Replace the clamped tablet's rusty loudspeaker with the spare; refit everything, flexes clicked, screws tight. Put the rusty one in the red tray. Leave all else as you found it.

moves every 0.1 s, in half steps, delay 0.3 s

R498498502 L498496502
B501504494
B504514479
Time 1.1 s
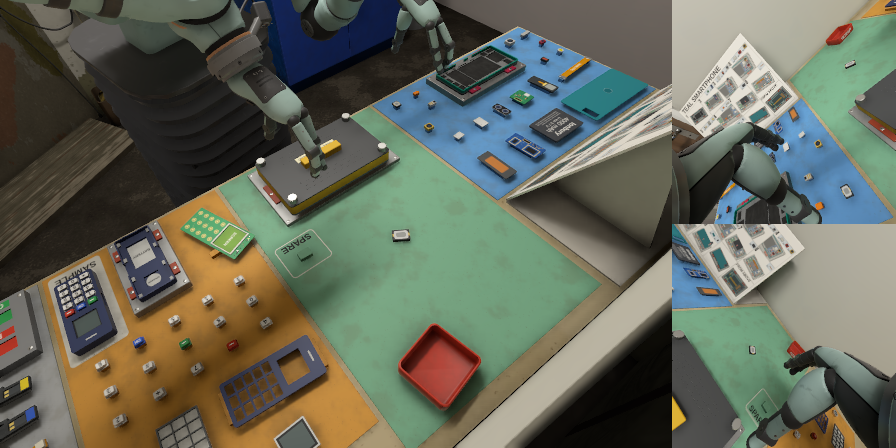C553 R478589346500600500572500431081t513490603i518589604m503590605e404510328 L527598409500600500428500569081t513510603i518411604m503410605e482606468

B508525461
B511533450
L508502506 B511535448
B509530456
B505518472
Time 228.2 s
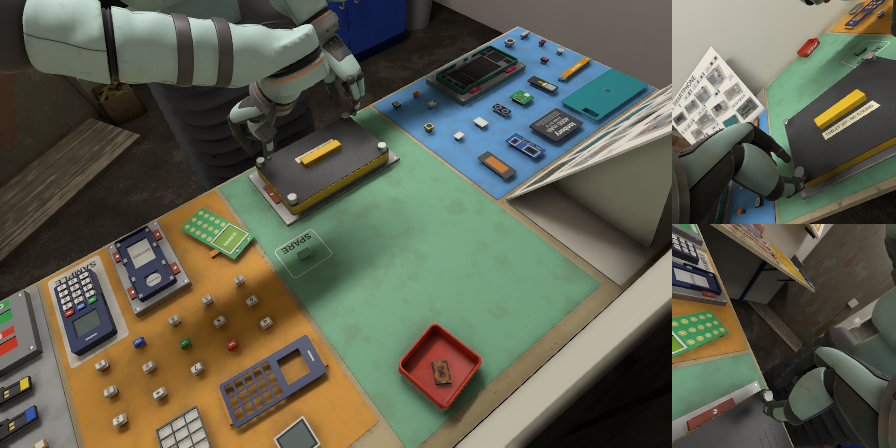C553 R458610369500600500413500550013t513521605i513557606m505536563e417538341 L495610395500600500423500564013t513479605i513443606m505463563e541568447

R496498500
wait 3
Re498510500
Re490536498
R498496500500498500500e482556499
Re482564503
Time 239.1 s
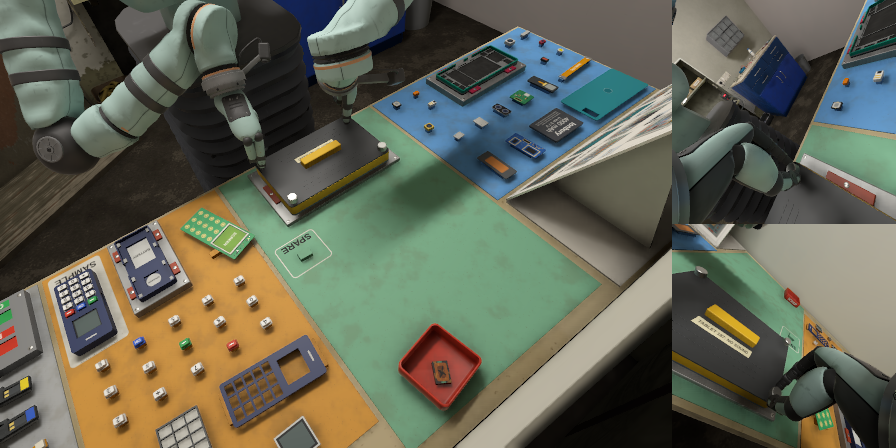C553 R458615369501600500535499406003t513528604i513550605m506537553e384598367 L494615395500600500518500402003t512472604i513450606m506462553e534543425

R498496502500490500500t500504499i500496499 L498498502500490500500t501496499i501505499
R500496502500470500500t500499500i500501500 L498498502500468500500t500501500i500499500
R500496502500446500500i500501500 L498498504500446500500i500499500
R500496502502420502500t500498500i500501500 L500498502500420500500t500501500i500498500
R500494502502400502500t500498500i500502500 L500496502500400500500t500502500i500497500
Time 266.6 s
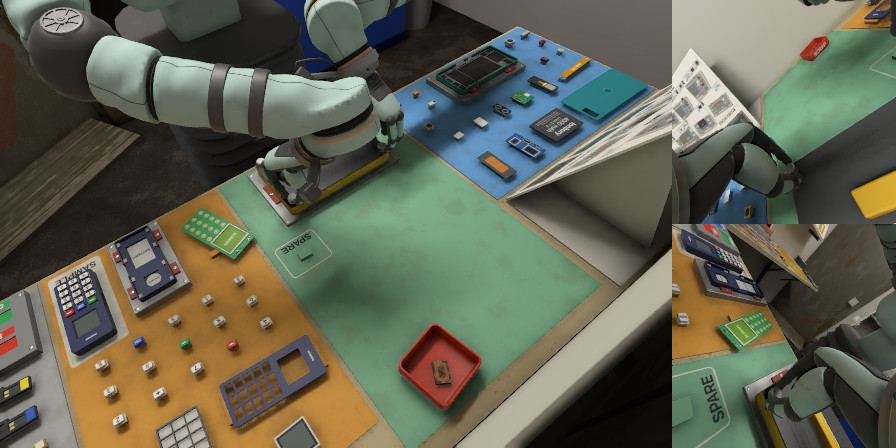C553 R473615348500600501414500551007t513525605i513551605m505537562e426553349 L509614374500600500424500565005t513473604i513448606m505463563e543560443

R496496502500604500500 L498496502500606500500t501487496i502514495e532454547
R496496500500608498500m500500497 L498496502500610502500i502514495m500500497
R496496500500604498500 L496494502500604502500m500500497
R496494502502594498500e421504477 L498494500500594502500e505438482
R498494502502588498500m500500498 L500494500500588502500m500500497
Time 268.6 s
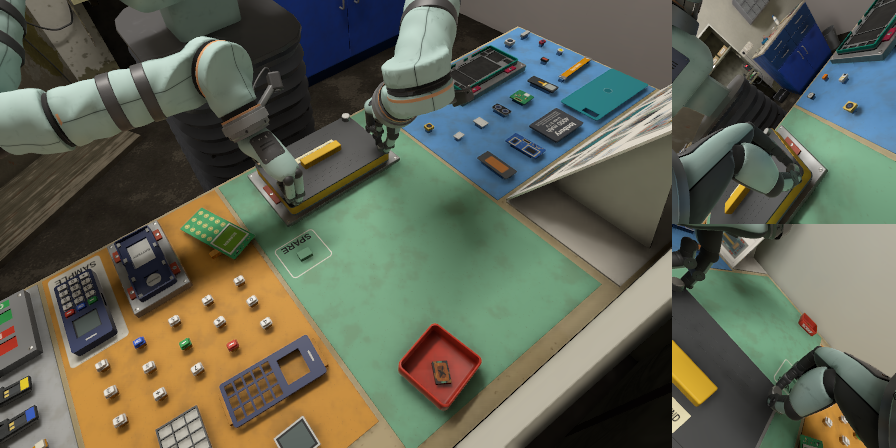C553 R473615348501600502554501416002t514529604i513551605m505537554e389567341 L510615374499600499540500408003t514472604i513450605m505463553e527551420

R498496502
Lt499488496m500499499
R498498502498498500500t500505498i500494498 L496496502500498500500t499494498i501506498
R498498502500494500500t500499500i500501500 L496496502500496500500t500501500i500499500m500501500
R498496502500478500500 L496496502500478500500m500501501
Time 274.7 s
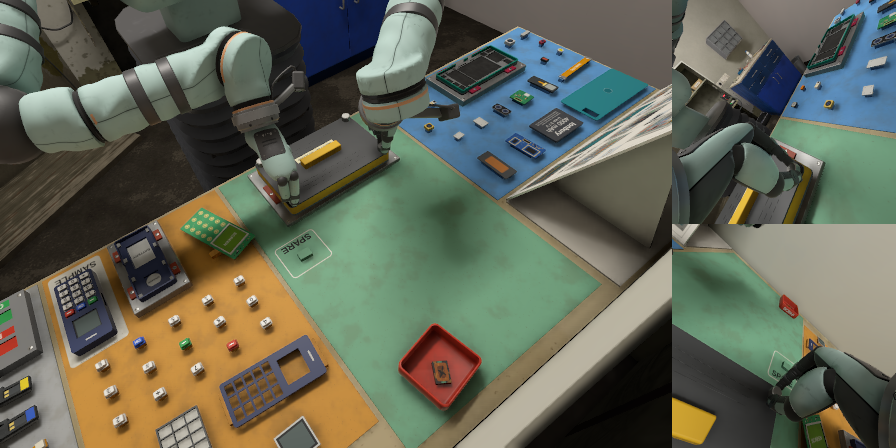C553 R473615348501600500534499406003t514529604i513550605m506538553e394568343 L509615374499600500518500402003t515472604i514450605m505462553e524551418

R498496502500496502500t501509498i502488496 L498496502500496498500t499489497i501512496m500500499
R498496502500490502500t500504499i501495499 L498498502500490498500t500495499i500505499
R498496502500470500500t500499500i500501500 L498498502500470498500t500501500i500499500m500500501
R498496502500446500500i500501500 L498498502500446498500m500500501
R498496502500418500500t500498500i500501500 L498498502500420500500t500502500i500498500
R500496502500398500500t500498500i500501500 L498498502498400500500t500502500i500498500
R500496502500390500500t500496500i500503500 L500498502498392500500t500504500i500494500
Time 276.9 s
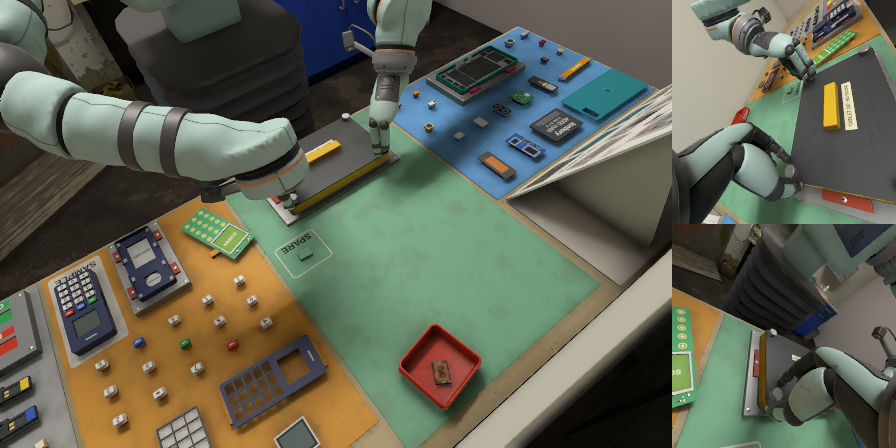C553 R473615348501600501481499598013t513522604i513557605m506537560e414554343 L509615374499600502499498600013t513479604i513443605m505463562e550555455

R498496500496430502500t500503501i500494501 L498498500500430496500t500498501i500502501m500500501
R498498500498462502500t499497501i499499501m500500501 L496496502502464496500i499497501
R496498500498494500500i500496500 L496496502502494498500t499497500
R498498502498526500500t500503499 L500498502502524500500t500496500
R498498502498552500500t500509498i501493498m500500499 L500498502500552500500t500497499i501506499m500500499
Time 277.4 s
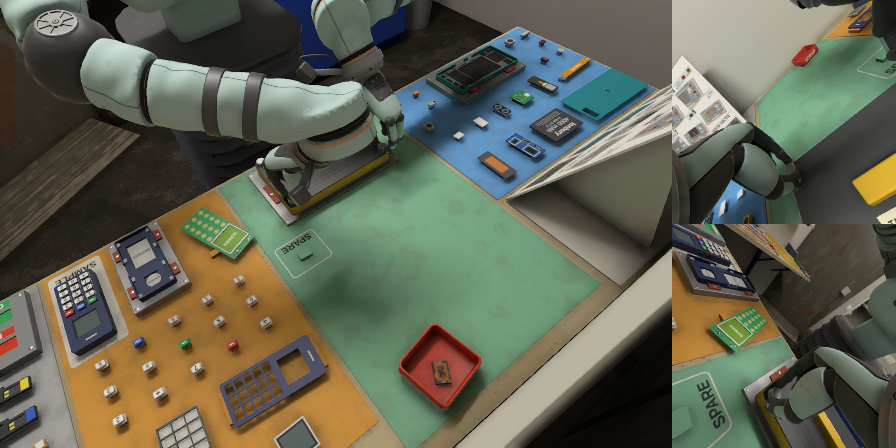C553 R473615348500600501417500555007t513525604i513554605m505536562e425553349 L510615374499600499427500569007t513475604i513447605m505463562e543563445

R498498500498578500500t501514496i502489496m500500497 L500496500500578500500t501493498i502511497m500500497
R498498500500598500500t501514496i502488496e449504472 L500496500500598500500t501488496i502515496
R496496500500606498500t502513496m500500497 L498496500500608500500i502512496m500500497
R496496502500608498500m500500497 L498496500500612500500t501488496m500500497
R496496500502602498500 L498494500500604502500e516428495
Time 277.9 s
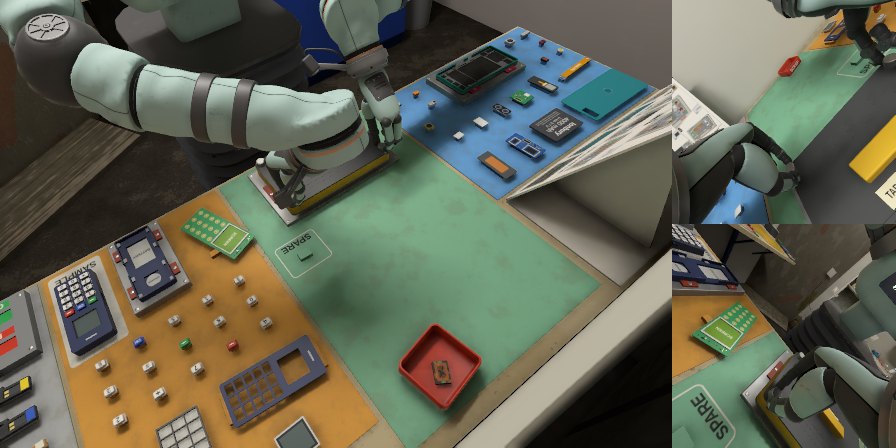C553 R473615348500600499447500585003t512527604i513549605m505537560e418553345 L509615374500600501461499592003t513472604i514449605m506463561e548559454

R498496500502594498500m500500497 L498494500500592502500m500500497
R498496500500592500500 L500494498500590500500t501488496e495484476
R496496500500598500500 L500494498500596500500
R498496500500604498500m500500498e427478487 L498496500500604504500t500488496m500500498
R498496500500604498500 L496496500500606504500
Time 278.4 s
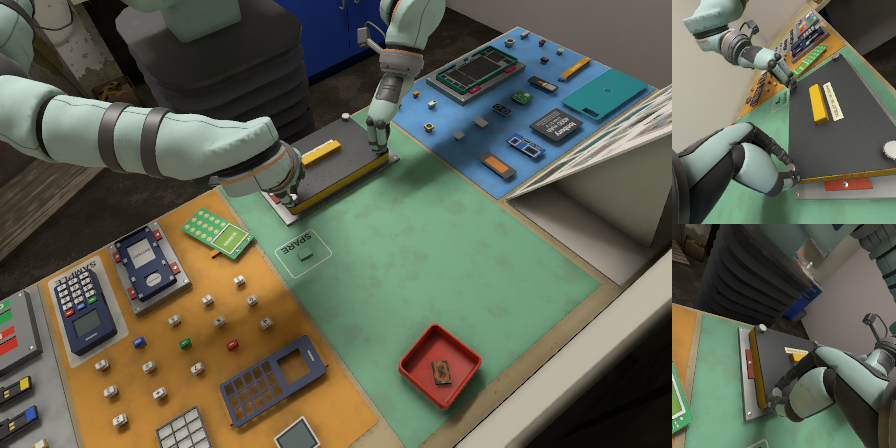C553 R473615348500600499530501595003t512527604i513549605m505537557e399555338 L509615374501600501546498589002t513471604i514450605m506463557e552546455

R496496500500602498500 L496496500500604502500
R496496502500596498500i502488495m500501498e472494499 L496496500500600502500i501511496m500499498
R496496502500592498500e478536509 L496496500500596502500
R496496502500598498500 L496496502500598500500
R496496502498606498500 L496496502500606500500
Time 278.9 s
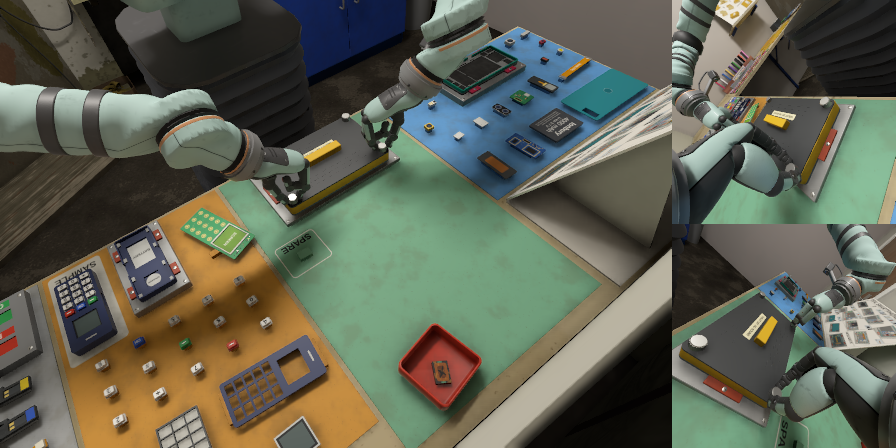C553 R473615348499600499598501522003t513528604i513550605m505537554e381549336 L510615374501600500600499505002t514471604i514450605m506463555e543553439

R496496502498612498500 L496496500500610500500
R498498502498610498500 L494496500500610498500
R498498504498594500500 L494496502500596498500
R498496504498574500500 L496496502502574498500
R498496504496544500500 L496496502502544500500
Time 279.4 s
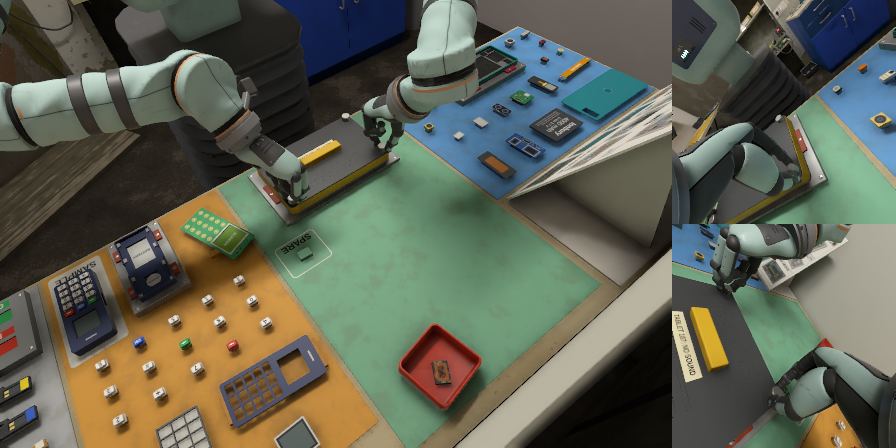C553 R473615348500600501573501431003t513529604i514551605m505538553e387563340 L510615374499600500560500420003t514471604i514450605m506462553e528552421

L496496502500518500500
hold
R498496502
Rt501509497i501489496 Lt500489496i501509497
R498496502500498500500t501504499i501496499 L496496502500498500500t500496499i501504499
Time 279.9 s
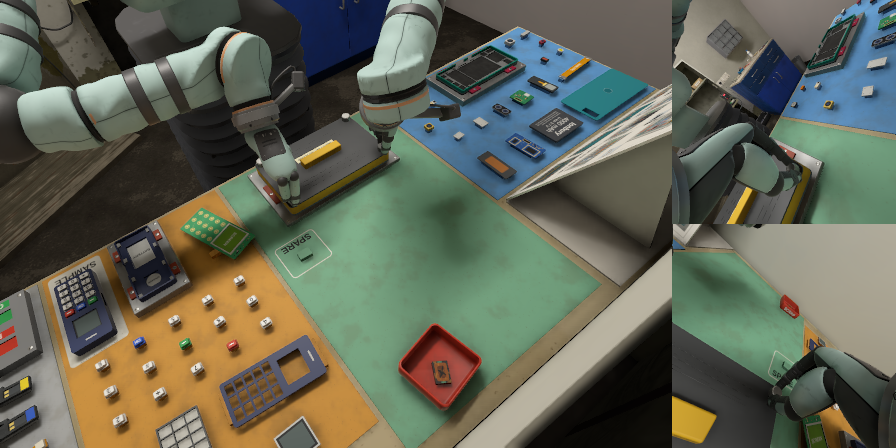C553 R473615348501600500535500406003t513529604i514551605m505538553e394568343 L510615374500600500518500402003t514471604i514450605m506462553e524552418

R498496502500494500500t500499500i500501500 L496496502500492500500t500501500i500499500
R498496502500474500500t500499500e484484491 L496496502500474500500t500501500i500499500
R498496502500450500500t500498500i500502500 L496496502500450500500t500502500i500498500
R498496500500424500500t500498500i500502500 L498498502500424500500t500502500i500498500
R500496500500404500500t500497500i500503500 L500498504500404500500t500503500i500497500e544502538
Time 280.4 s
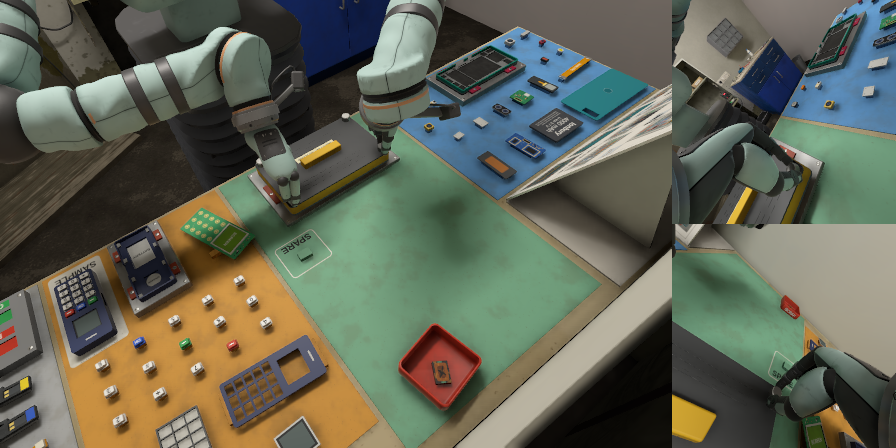C553 R473615348500600500537500407004t514528604i513551605m505538553e394568342 L509615374500600500520500402004t515472604i514449605m506462553e524552418

R500494502500394500500t500497500 L500496504500394500500
R500494504502390500500t499497500i500501500 L500496502498390500500
R500494502502394500500m500499502 L500496502498396500500t499501500m500501502
R502494502502400500500i500499500m500499504 L500496504500402502500t499501500i500499500m500501505
R500496502500402500500t500499500 L500496504498402502500i499498500
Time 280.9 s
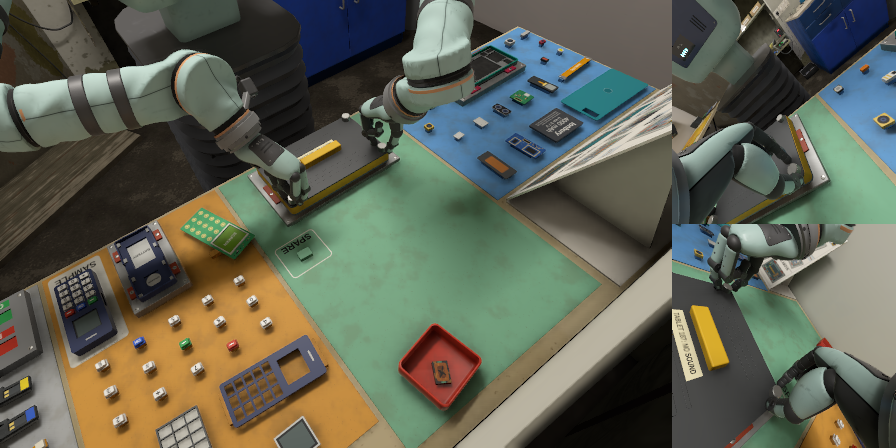C553 R473615348499600500590501457009t514525604i513555605m505538553e381558338 L509615374501600501582500442010t515476604i514445605m506462553e534552427

R500496506500400498500i502494499m500500502 L500496504498398500500t499502500m500500505e541486570
R498496512502396498500i502492498 L498494504498398500500m500500504
R495496520502394500500i503491498 L498494506498398498500t499501500m500501503
R487496527502396502500i503491498 L496494508498402498500m500500502
R483496525500402502500i502493498 L492494512498408500500e507492518
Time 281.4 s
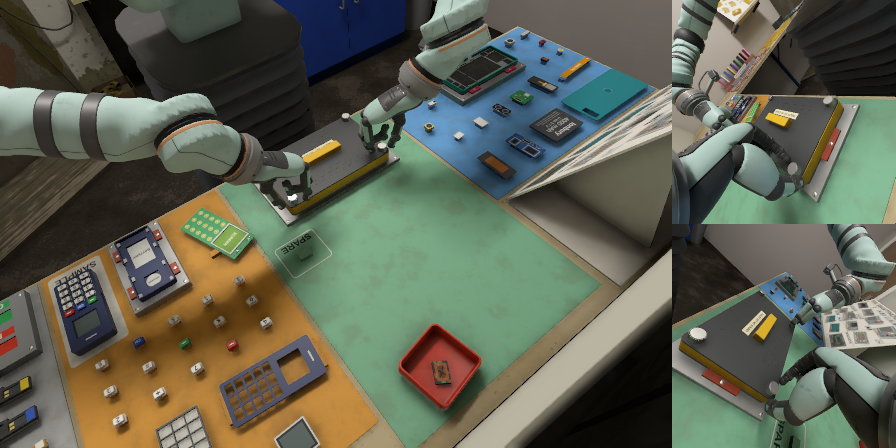C553 R474615346499600499587501549014t513523604i511562606m505537556e384550336 L509615373501600501594499535011t514477604i513444605m506463558e548552447

R492496506500406500500i500499500m500500502 L492496506498412502500e497550524
R500502498500402502500i499503501 L500502496498406500500e489576514
R502504496498394502500i499505502m500500506 L506502494498396500500t500499500m499500501
R500500498496390502500t500501500i499501501 L506498498498390498500t500497500i500501500
R496496502496390502500t500506499i500495499m500500502 L500496502500390498500t500493499i501506499m500500499
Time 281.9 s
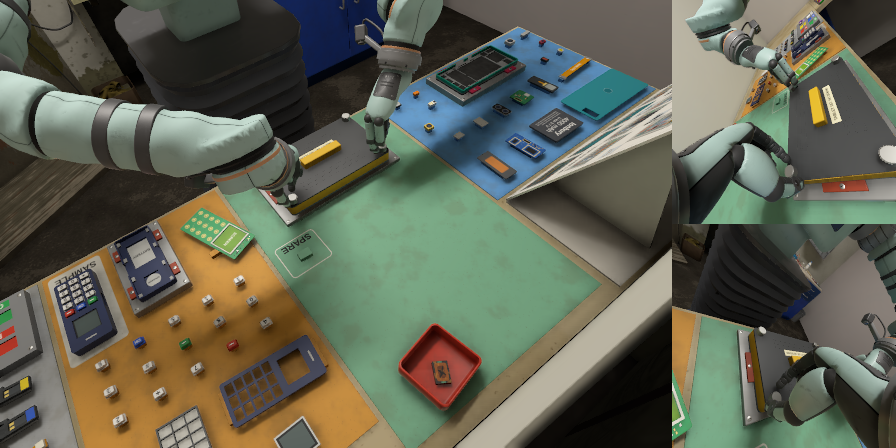C553 R472614349501600500514500599009t513523604i514552604m505537557e403554339 L508614375500600501530499595013t513479604i513443605m506464561e552549457

R496498502498404502500t500511498i501489497m500500497 L494496502500404498500t500492498i501508498m500500497
R496498500498422500500t501513497i502488496m500500497 L494496502500424496500t501492498i501508498
R496498500496454500500m500500497 L496498500500456496500t500500501i499496501m500500502
R496496500496486502500t501510497i501492498m500500497 L496498500502488498500t500501500i500499500
R498496502498520502500t501510497 L498498502502520498500t501495499i501505499m500500501
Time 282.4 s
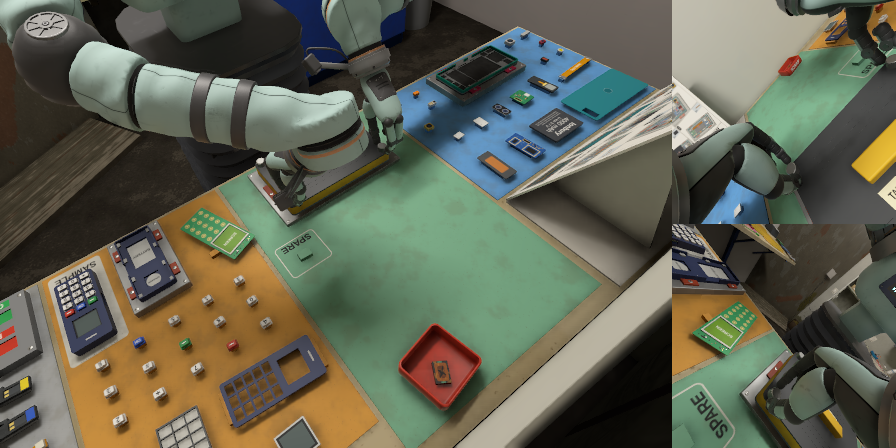C553 R473615348501600501422500562004t513527603i513550604m505537560e425552348 L509614374499600500433499574004t513472603i513448604m505464560e543565447

R498498502500546500500t501511497m500500497 L500498502500546498500t501489496i501512496m500500497
R496498500500572498500t501512497i501490497 L500496502500572500500i501511497m500500497
R496498500500596500500i502490497m500500498 L498496500502596500500m500500497e538454549
R496498502500608500500e433504467 L498496500502608500500m500500497
R496498502500610500500t502512496m500501498 L498494500500612502500t501490497
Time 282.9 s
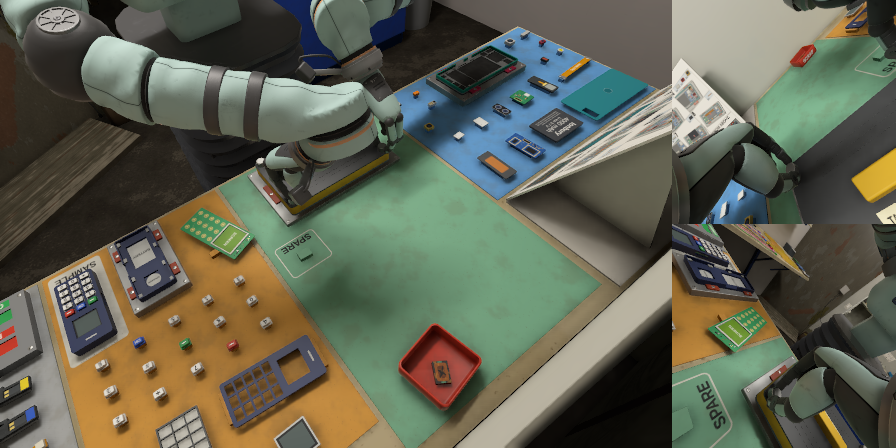C553 R473615348500600500424500565003t513528604i513550604m506537556e424552348 L509615374500600500436500577003t513472603i514449604m505464561e544565448

R496496500500604498500 L498494500500606502500m500500497
R496496500502600498500 L498494500500600502500
R496496502502600498500 L500494498500598502500
R498496502500600500500 L500494498498598502500t501489497i502510497m500500498
R498496500500602500500 L496494500498602502500
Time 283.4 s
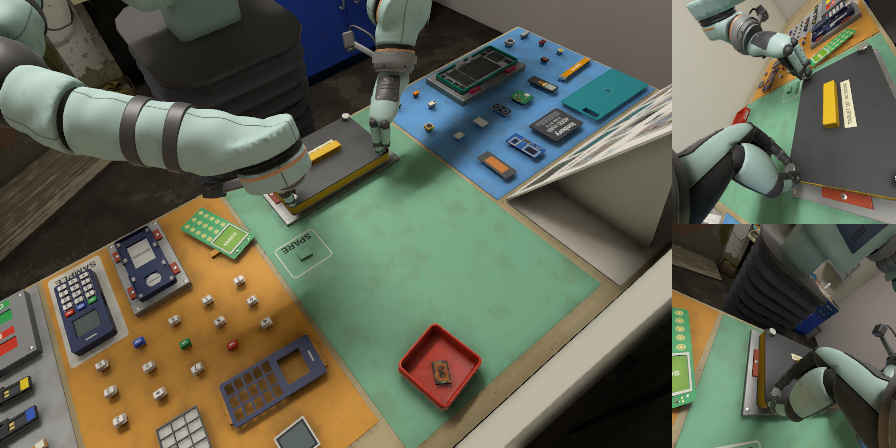C553 R473614348500600499520501598003t512528604i514550605m506538553e400554338 L509615374501600502537498593002t513471603i513449604m505464556e552548456

R498496500500602498500e443466488 L496496502500602502500
R498496500500600498500 L496496502500602502500
R496496502500596498500e474486497 L496496500500598502500m500499499
R496496504500592498500e476530507 L496498500502594500500
R496498502500596498500t505511497 L496498502502598498500
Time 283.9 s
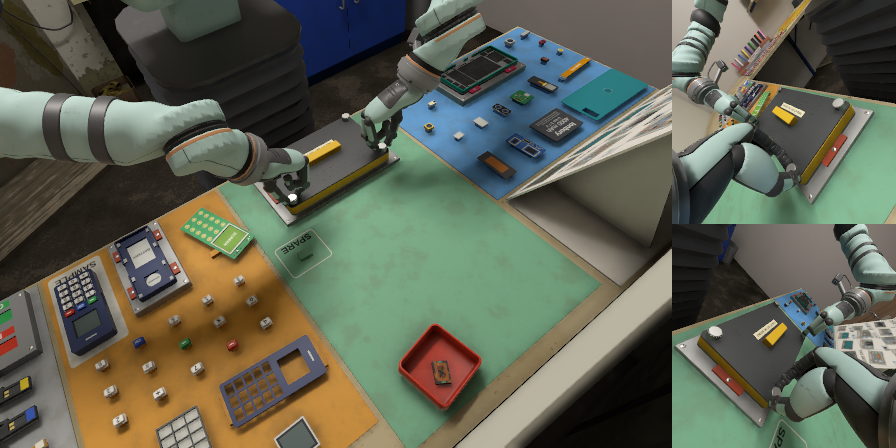C553 R473614348499600499587502549003t512528604i514550605m506538553e385550336 L510615374501600500594499534002t514472604i514449604m505463554e548552447

R496498500500604498500 L496498502500606498500t497489496
R496498500498610498500 L496498502500610498500
R498498502496612500500 L496498502502610498500
R498498502496598500500t507510497 L496496502502596498500
R496498502498576500500 L496496502500576498500t494490496
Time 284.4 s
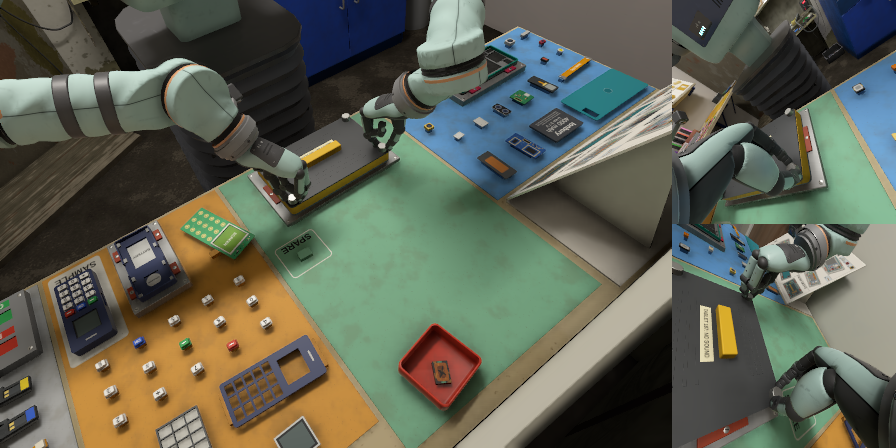C553 R473615348500600501587501450002t510529604i515551605m506538553e383559338 L509615374499600499577500436002t516471604i514450604m505463553e531553424

R496498502498546500500t510510496i500490496 L496496502500548498500
R498498504498518500500 L496496502500522498500
Rt511510496 Lt491491497
R498496504
L498496502500500500500
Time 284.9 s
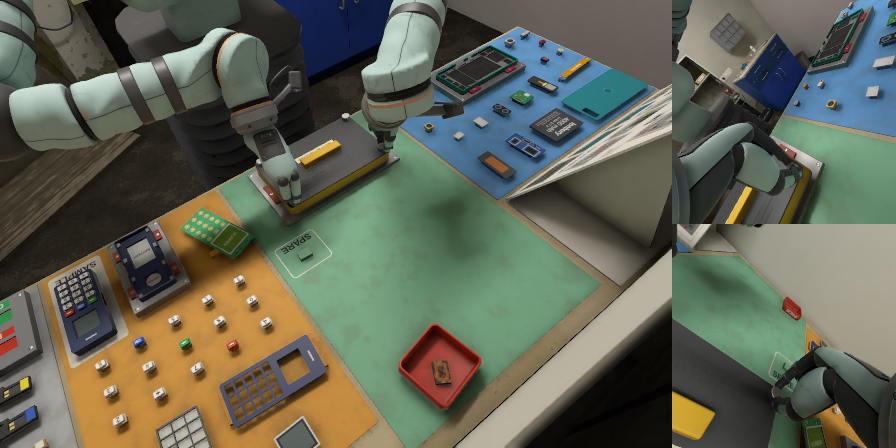C553 R473615348501600500536500407002t508529603i515550605m506538553e394566342 L510615374499600500521500402001t518470603i514450604m505463553e524552418

hold
Lt490491496i502511496
hold
hold
Rt505505499i500495499 Lt496496498i501506498
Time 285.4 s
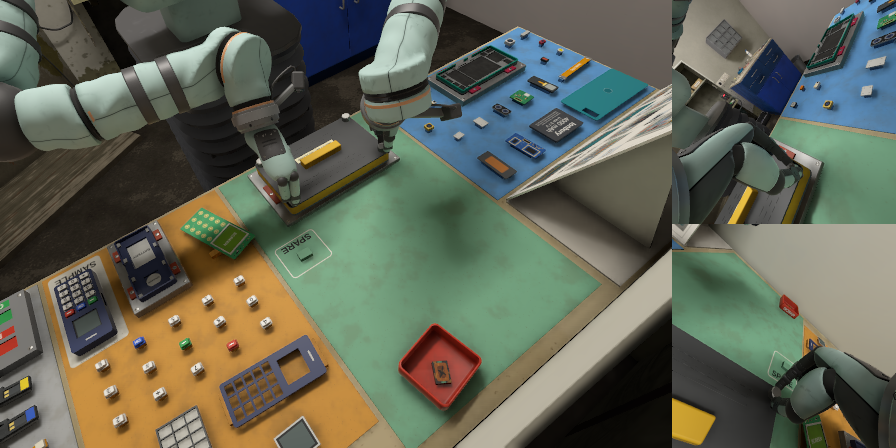C553 R473615348501600500535499406002t509529603i514550605m506538553e395566342 L510615374499600500518500402001t518470604i513449604m505463553e524552418

Rt500501500i500499500 Lt501500500i499500500
Rt500499500i500501500 Lt501501500i500499500
Rt501498500i500501500 Lt500501500i500498500
Rt501497500i500502500 Lt498502500i500498500
Rt501497500i500502500 Lt498503500i500497500
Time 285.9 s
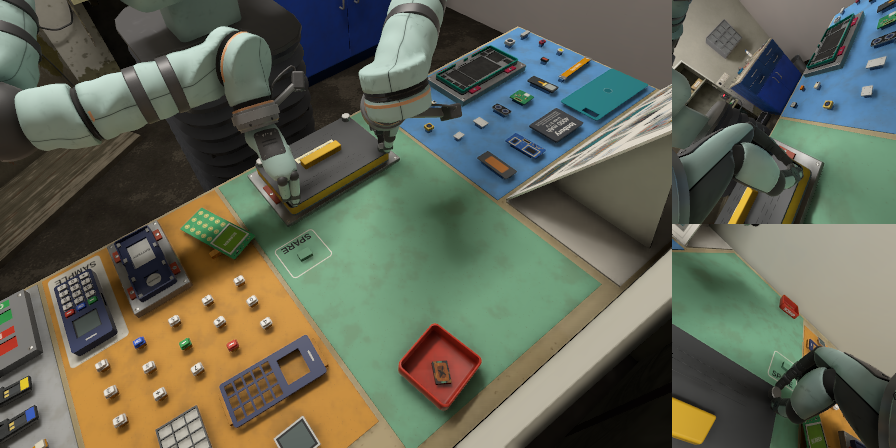C553 R473615348501600500535500406003t508529603i514551605m506538553e395566342 L510615374499600500518500402003t519471603i513449605m505463553e524552418

Rt500497500i500503499 Lt498504500
hold
Rt502497501i500502500m500499503 Lt498503500i500499500m500501503
Rt503497501i499502501m500499506 Lt497503501i500498501m500501506
R500488502t503497501i499502501m500498506 L498492504500490498500t497503501m500501507
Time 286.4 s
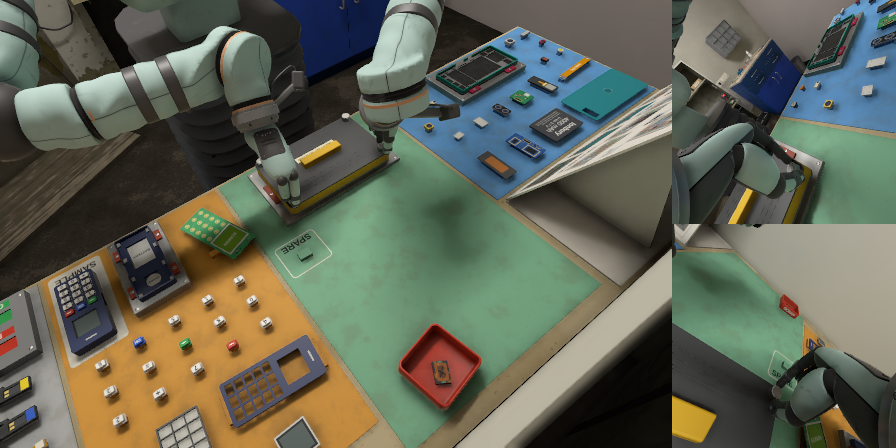C553 R473615348501600500535500406009t509525603i514555604m506538553e395566342 L509615374499600500518500402009t518475604i513445605m505463553e524552418

R498472502m500500505 L498480502500474498500t497503501i500498501m500500505
R488456502500492500500m500500504 L498470504500458500500m500500502
R468446501500478502500t501499500i500501500m500500502 L500464506500446500500m500500502
R448442500500464502500m500500502 L503460516500440500500
R432444497500452500500 L509462530500438500500t499500500m500500502
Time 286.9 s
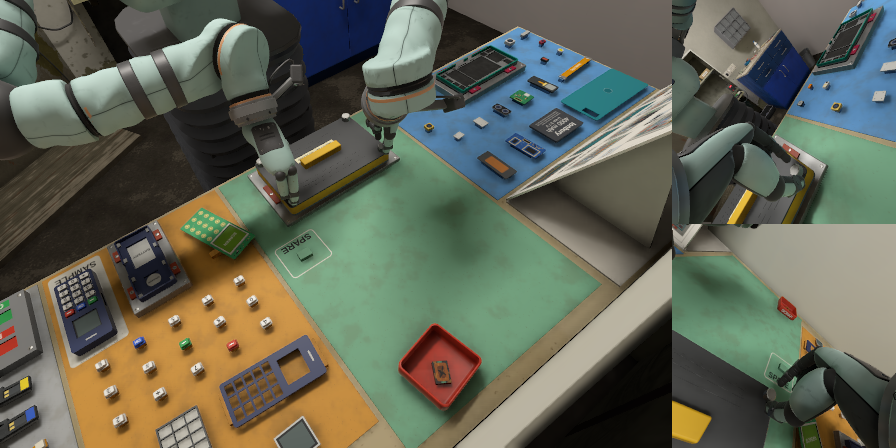C553 R473611348501600500536500407013t512521604i513557605m506536560e395565341 L509612373500600500531500405013t514479605i513443606m506464560e525551419

R426450497500446500500 L514464542500438502500
R428454499500448500500 L516466545500438502500
R442462500500458500500 L518468547500438502500
R460472500500470502500 L518470547500436502500
R478484499500482502500 L518470547500438502500
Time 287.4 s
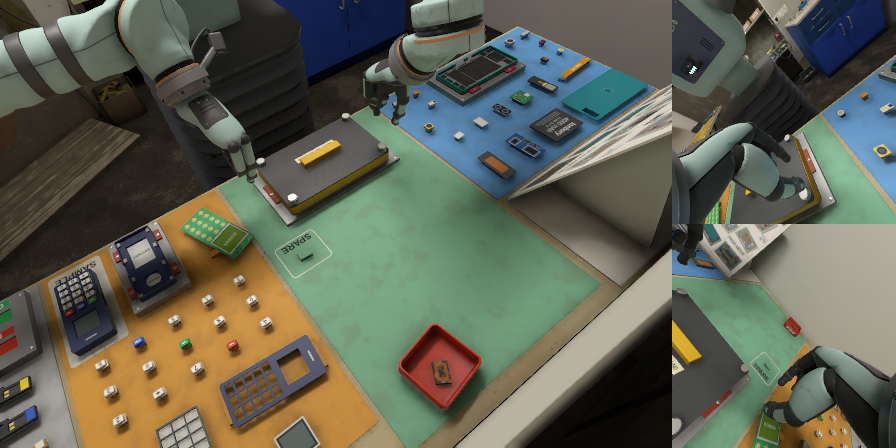C553 R455596347501600500572499431014t512521604i513558605m506536562e367551338 L512602381501600500581499442014t513479605i513442606m506464562e542545435

R490492500500492500500 L518470547500438500500e535476589
L516472543500444500500e527472581
L511476536500456502500
L507484522500472502500
L502492510
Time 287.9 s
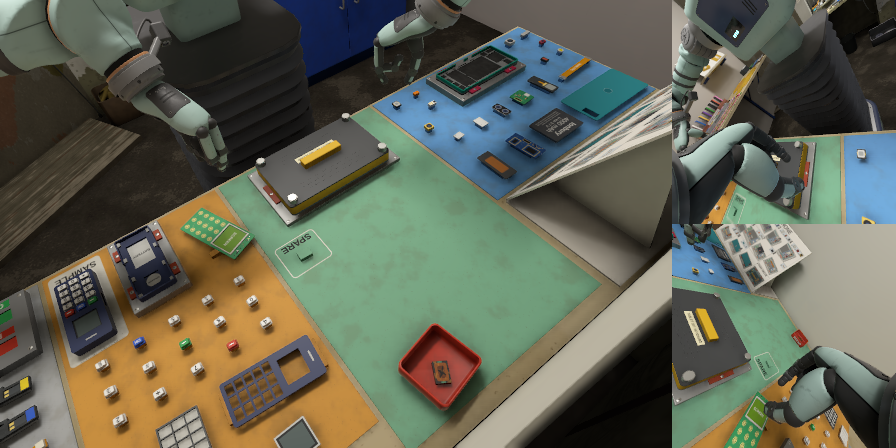C553 R449592347500600499582499443014t512521604i513558605m506536562e357545340 L517594393501600500600499497014t513479605i513442606m506464562e554539460

R500498500
hold
hold
hold
hold
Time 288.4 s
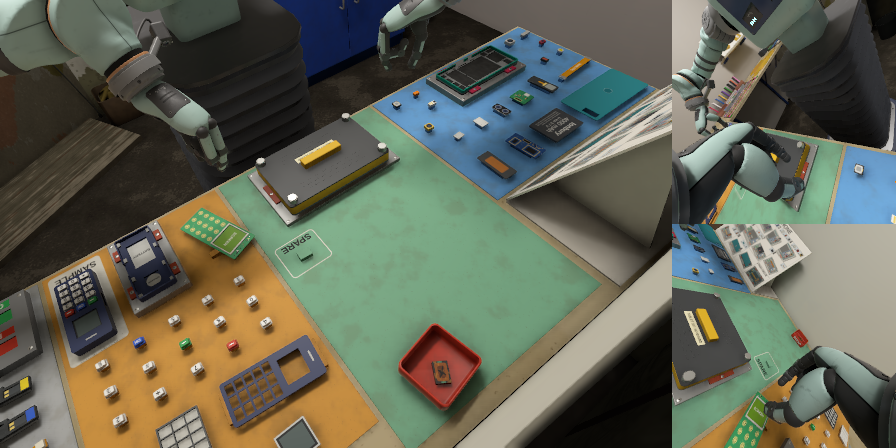C553 R449592347500600500582500443014t512521604i513558605m506536562e357545340 L518592396500600500600500509014t513479605i513442606m506464562e555538466

hold
hold
hold
hold
hold
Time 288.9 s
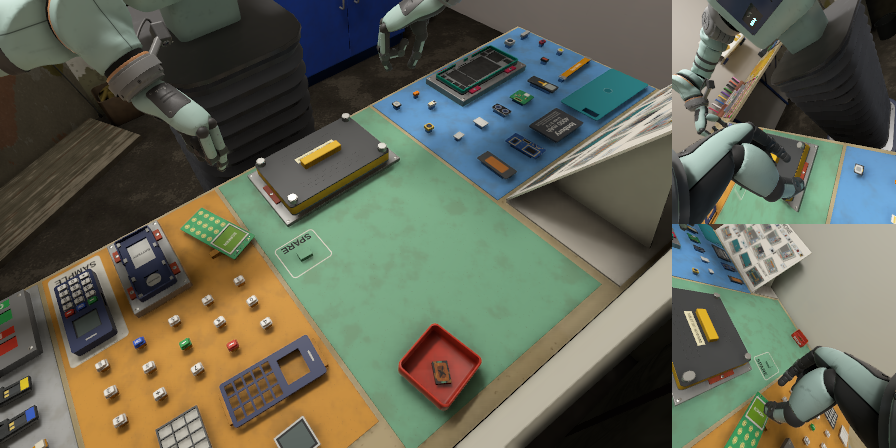C553 R449592347500600500582500443014t512521604i513558605m506536562e357545340 L518592396500600500600500509014t513479605i513442606m506464562e555538466

hold
hold
hold
hold
hold
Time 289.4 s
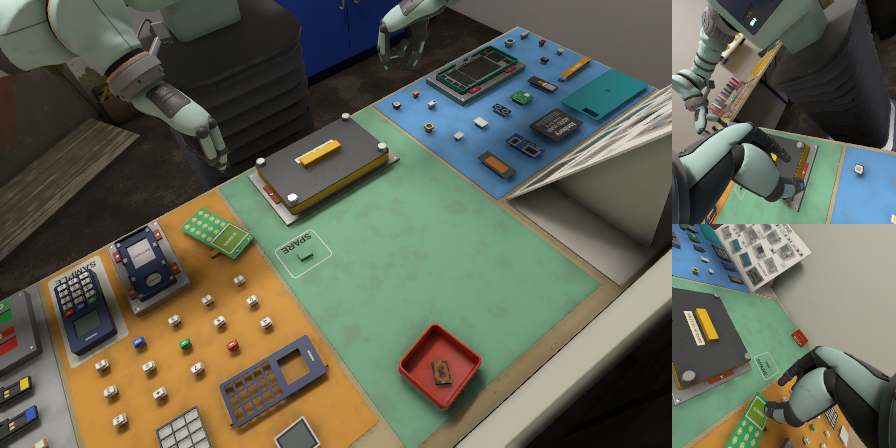C553 R449592347500600500582500443014t512521604i513558605m506536562e357545340 L518592396500600500600500509014t513479605i513442606m506464562e555538466

done
